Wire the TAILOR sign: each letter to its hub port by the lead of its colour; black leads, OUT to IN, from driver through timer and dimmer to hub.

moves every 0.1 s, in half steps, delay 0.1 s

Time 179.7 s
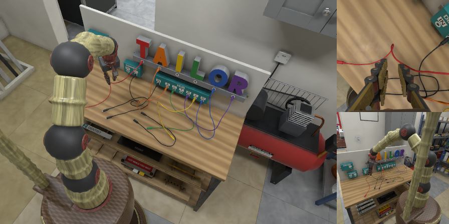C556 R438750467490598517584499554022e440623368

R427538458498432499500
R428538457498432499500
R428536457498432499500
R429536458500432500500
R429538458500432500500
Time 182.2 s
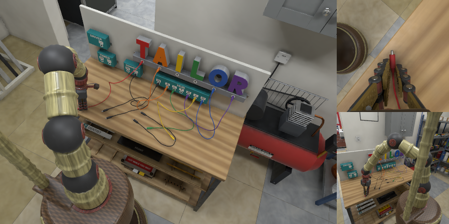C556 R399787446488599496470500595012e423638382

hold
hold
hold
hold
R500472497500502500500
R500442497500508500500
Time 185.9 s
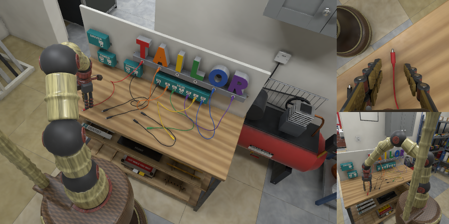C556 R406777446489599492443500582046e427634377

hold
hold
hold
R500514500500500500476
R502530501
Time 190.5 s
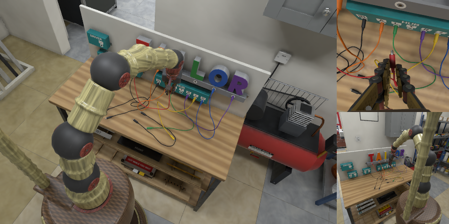C556 R526747452504598518596501473011e471628366

R542576552501524498500
R518596537
R508600520502502497500
R501586506
R499566502501500498500
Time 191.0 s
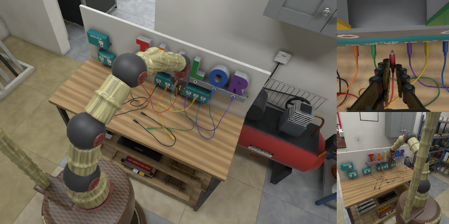C556 R535765461507598517591500459011e478638377

R497536500
R497514500
hold
hold
hold
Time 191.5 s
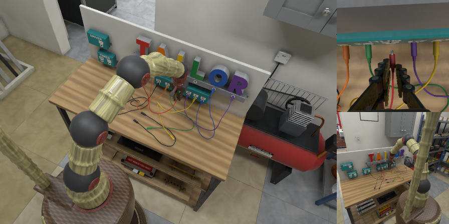C556 R535774462508598517591500459011e480643380

hold
hold
R497498498
hold
hold
hold
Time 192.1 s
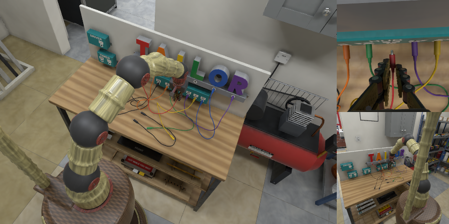C556 R534774462508598517591500459011e480643380

R503494510496500502500
R507492517492500504500
R509492521
R507496515
R504494508504500498500
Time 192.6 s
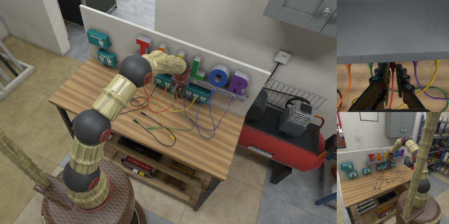C556 R536774465506599513591500459011e482645384

R504492505507500497500
R504492508508500496500
R506490509508500496500
R506488512508500496500
R508488516
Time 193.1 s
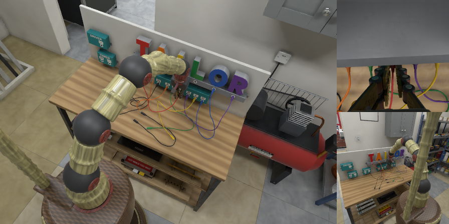C556 R536774466507598516591500459011e482645384

R509488519
R509488519
R507488517
R507488517507500497500
R509488519
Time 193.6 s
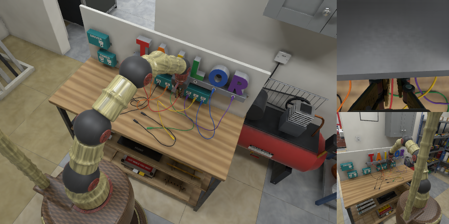C556 R537774467507599516591500459011e482646385

R508488520
R508490520508500496500
hold
hold
hold
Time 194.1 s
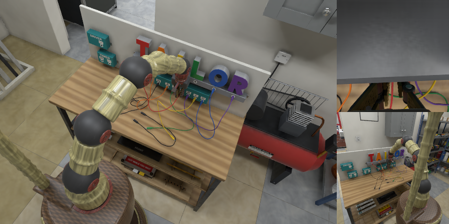C556 R537774468507598517591500459011e482647385

R503490507511500495500
R500490500512500494511
R498490499511500495500
hold
hold
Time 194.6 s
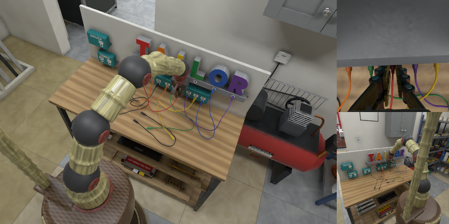C556 R537774468509597521591500459011e481645383

hold
hold
hold
hold
R498492496
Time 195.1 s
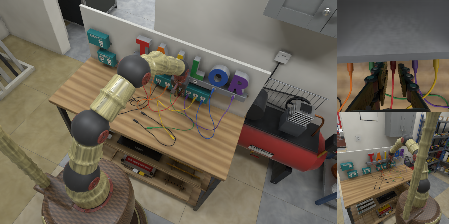C556 R537773468510597522591500459022e481644382

R499470494
R497442490500500500524
R494410481
R489396468500504500500
R487404449500520500500
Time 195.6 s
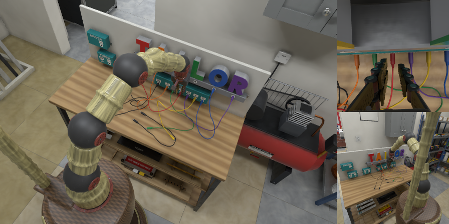C556 R536761465510597522591500459022e478639378

R485432431499540502500
R484466422498558503500
R487488425496568502500
R487502428496574502500
R487506428498574503500
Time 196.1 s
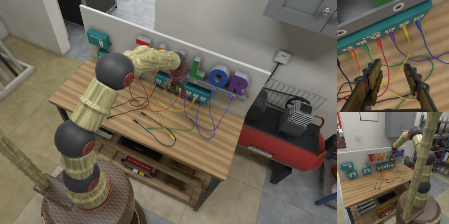C556 R533749448517597516566500425046e469627365

R486512426498574503500
R487518425498574503500
R487526428498574503500
R487534428499574504500
R486540426499574504500
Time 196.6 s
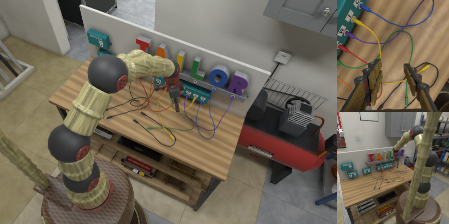C556 R530754430520598502507500400046e466624360

R487540428500574503500
R486542429500574503500
R487546432500574503500
R488554438500570503500
R490558449500566503500
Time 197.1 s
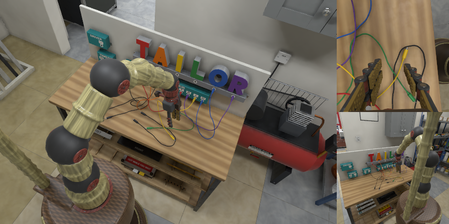C556 R526766413515598490445500416046e467626358

R494558467502550501500
R497552480502532501500
R499530492502514501500
R498510496
hold
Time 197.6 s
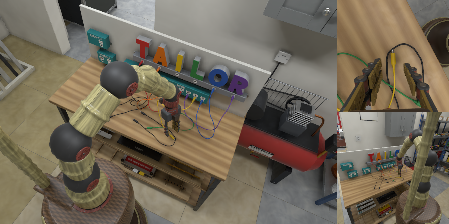C556 R525778407510599487422500438046e472632361

R497496498
hold
hold
R498514496510500507476
R496528492518498513500
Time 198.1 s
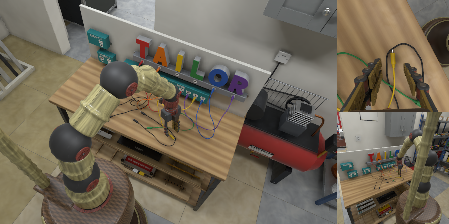C556 R525779407508599489422500437046e473632361

R497536490518498513500
R499530494511500508500
R500522497507500505500
R497512498
R488502489
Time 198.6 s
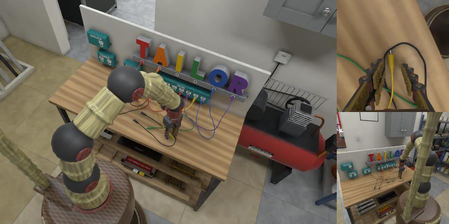C556 R525786406501600499423500437028e478634360

R478498482498500499500
R480498486489500492500
R490500498482500485500
R495504504485500487500
R497506500
